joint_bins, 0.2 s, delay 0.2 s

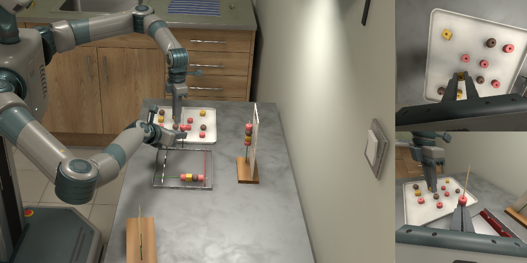R joints 76 47 -92 121 -148 30 50, 638 -29 61, 54 72 -44, 80 -60 0, 2. L joints 97 35 -101 102 94 -82 87, 605 166 21, -1 1 -100, 35 -94 -1, 19. Torso joints 578. Base. Camera 695 -1573 1005, 0 86 -51, 100 2 3

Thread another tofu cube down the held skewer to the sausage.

128 128 128 128 128 128 128 0 138 115 132 117 140 120 148 37 128 128 128 128
